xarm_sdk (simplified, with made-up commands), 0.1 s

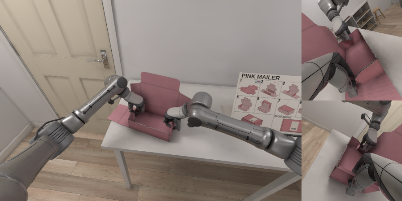R 599 -37 43, -1 -4 -100, 39 92 -4, 1, tips 17 36 122, 20 56 120, 7 50 65, -11 47 60. L 687 160 30, 10 -1 -100, 2 100 -1, 0, tips 17 -33 121, 21 -47 119, 7 -51 72, -11 -47 61. Base. Camera 133 9 645, 74 10 -67, 13 -99 0
right.set_servo_cartesian([598.5, -37.5, 43.3, -177.8, 0.3, 157.0])
right.set_gripper_position(6)
right.move_thumb(17.3, 36.0, 122.1)
right.move_index(20.0, 56.3, 120.2)
right.move_middle(6.8, 49.5, 65.1)
right.move_ring(-11.2, 46.9, 60.3)
left.set_servo_cartesian([687.3, 160.1, 30.3, -179.4, 5.6, 178.9])
left.set_gripper_position(1)
left.move_thumb(16.8, -32.5, 121.2)
left.move_index(21.5, -47.0, 118.6)
left.move_middle(6.9, -50.7, 71.7)
left.move_ring(-11.3, -47.3, 60.7)
base.move(0.0, 0.0, 0.0)

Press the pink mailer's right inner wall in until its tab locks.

right.set_servo_cartesian([598.0, -37.4, 29.5, -176.9, -0.4, 156.5])
right.set_gripper_position(0)
right.move_thumb(20.2, 62.0, 111.6)
right.move_index(23.1, 42.6, 111.9)
right.move_middle(6.8, 48.3, 68.3)
right.move_ring(-11.0, 46.7, 60.8)
left.set_servo_cartesian([688.0, 163.1, 19.5, -178.6, 4.8, 179.6])
left.set_gripper_position(0)
left.move_thumb(18.8, -56.6, 113.2)
left.move_index(24.6, -34.0, 109.5)
left.move_middle(6.9, -49.6, 70.0)
left.move_ring(-11.1, -46.9, 61.1)
